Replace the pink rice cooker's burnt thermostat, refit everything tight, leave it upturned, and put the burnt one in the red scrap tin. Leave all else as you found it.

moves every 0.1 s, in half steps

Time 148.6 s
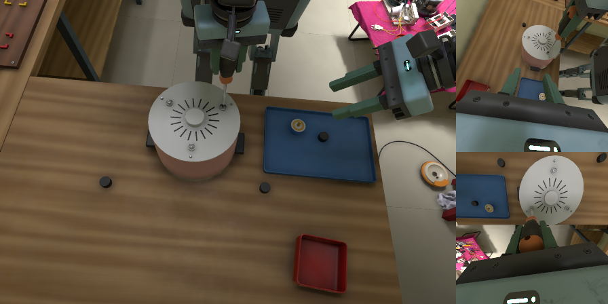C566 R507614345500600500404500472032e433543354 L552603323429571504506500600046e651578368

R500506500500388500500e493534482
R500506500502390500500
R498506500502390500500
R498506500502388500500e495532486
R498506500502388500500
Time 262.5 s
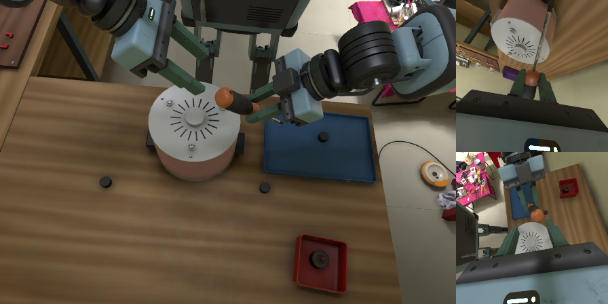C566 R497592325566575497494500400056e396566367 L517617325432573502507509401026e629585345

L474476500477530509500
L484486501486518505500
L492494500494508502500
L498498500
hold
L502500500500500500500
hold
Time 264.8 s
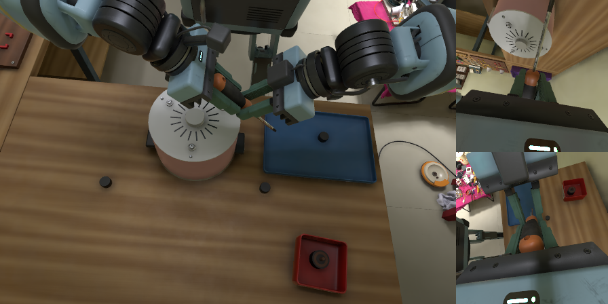C566 R512609324567574496494500400033e405569358 L514615325430571504495500400026e626585343

hold
hold
L500500502500500500520
hold
L500500500
hold
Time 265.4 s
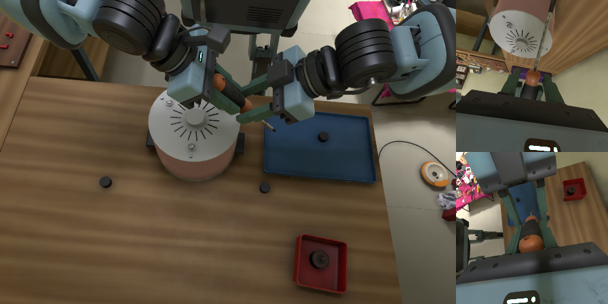C566 R511609324567574496494500400033e405569358 L514614325430571504495500400046e627585344

R500498502 L506494500
L516482499
L536470498
L560458496
R500500500496494502500 L584460497
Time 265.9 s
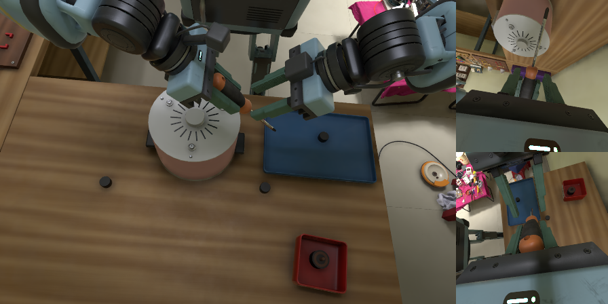C566 R511609324567574496494500400033e405569358 L522608324429571504495500400046e632583348

R496500498490484507500 L600474496e568496558
R490502497479468511500 L604486494e564500562
R482502495465450518500 L602490494e558506563
R478500493455436525500 L584492495e545504553
R476502493452430527500 L558496496
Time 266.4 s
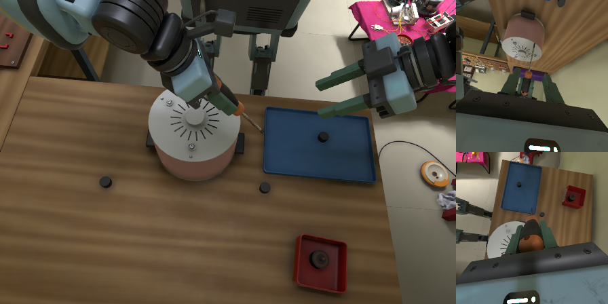C566 R508609323556583499532477408033e407569356 L548604323429571504495500400046e649584364

R474500494454424527500e519484491 L532496498
R471502492460422526500e517488491 L512500499
R474500494466418526500e519492489
R474500494468416528500e525490486
R473498492472414526500e523488489
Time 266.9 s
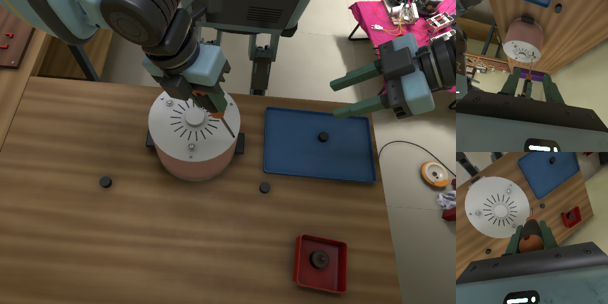C566 R500609321533594500590468469033e413566353 L553603323429571504495500400046e650584366

R476500493476414526500
R474500494479414525500
R474498494485412525500
R476500493491416525500e521492491
R477500491491424523500e520490493
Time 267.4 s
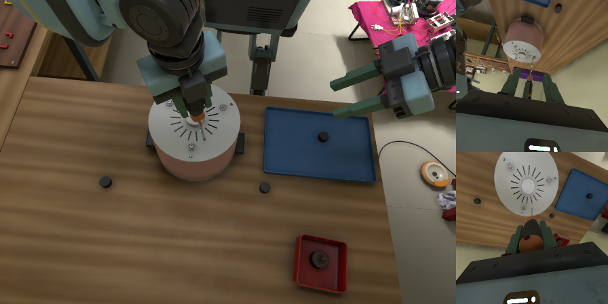C566 R493609319509600502586491550033e419564350 L553603323430571504495500400046e650584366

R484502493493442516500e512496495
R490510499497466510500e506498498
R496510500498486504500e502504498
Re502504498
R500500500500500500500 L500500500
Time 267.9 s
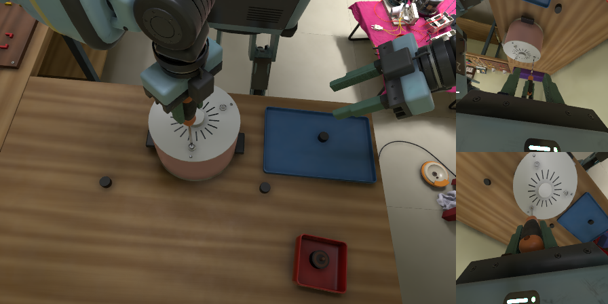C566 R490611319500600499568500574033e421564349 L553603323430571504495500400046e650584366

hold
hold
R500504498
R500508498
R500512498
R500512500500504500500
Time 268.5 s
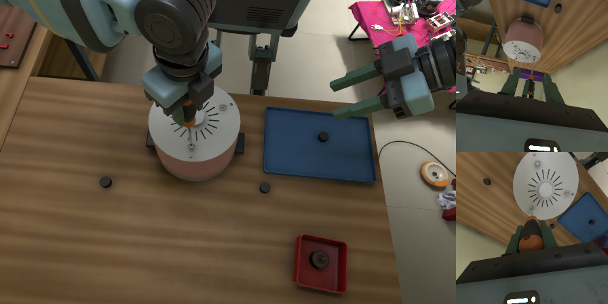C566 R490612318500600499568500573033e421565349 L553603323429571504495500400046e650584366

R500508500500528500500
R500506500500558500500
R500506500500584500500e500486504
R500506500500602500500
R498506498500610500500
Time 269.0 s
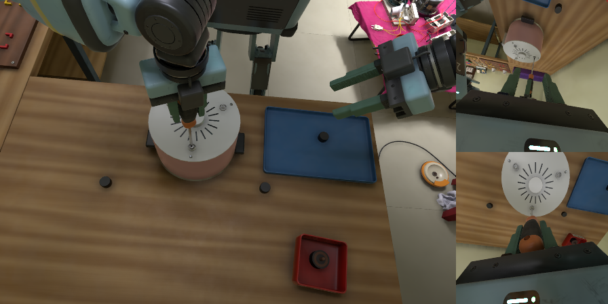C566 R490613318500600499597500523033e421563350 L553603323429571504495500400046e650583366

R498506498502612500500e500486504
R498506500500610500500
R498506500500610500500
R498506500500610500500e500480508
R500506500500610500500
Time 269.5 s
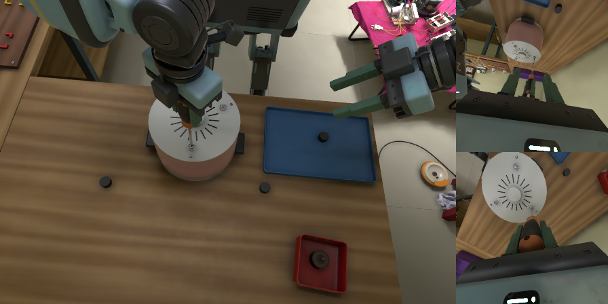C566 R490613318500600499568499427033e421558351 L553603323429571504495500400046e650584366

R500506502500610500500
R500506502500610500500e506480506
R500506500502610500500
R500506500502612500500
R500506502500610500500e506478508
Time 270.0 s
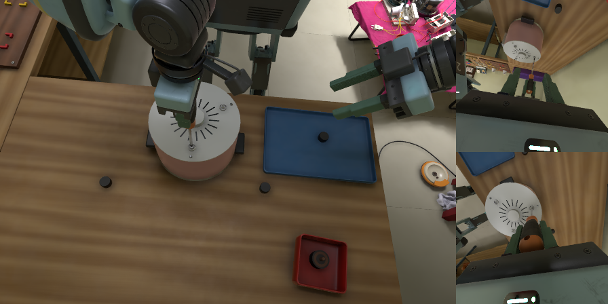C566 R490613318500600500471500404033e422553353 L553603323429571504495500400046e650584366

R500506502500610500500
R500506502500610500500
R500506502502610500500e509474509
R502506500502610500500
R502506500502610500500
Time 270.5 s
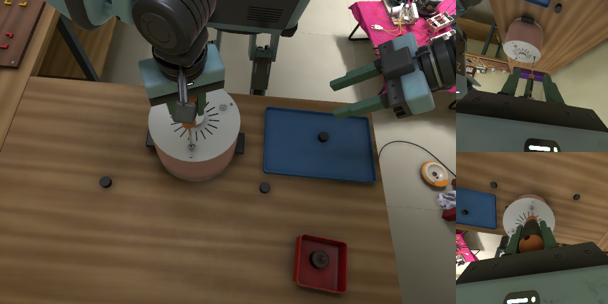C566 R490613319500600499403500476033e424546356 L552603323429571504495500400046e650584366

R502506500500612500500
R502506500500610500500e515470513
R502506500500610500500
R502506500500606500500
R500506500500594498500e504494502
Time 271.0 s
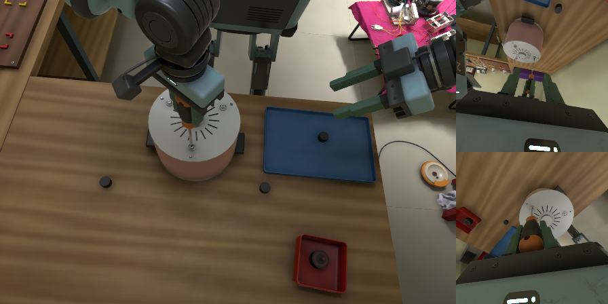C566 R491613319500600499430500571033e428538359 L553603323429571504495500400046e650584366

R500506500500574498500
R500506498500540498500
R500506500500514500500
R502506500
hold
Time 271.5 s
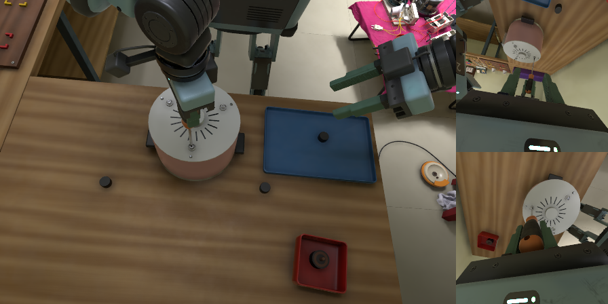C566 R491613319500600499459501591033e429538359 L553603323429571504495500400046e650584366

R500504498
R500496500
R500488500500494498500
R500486500500470500500
R500494500500442500500
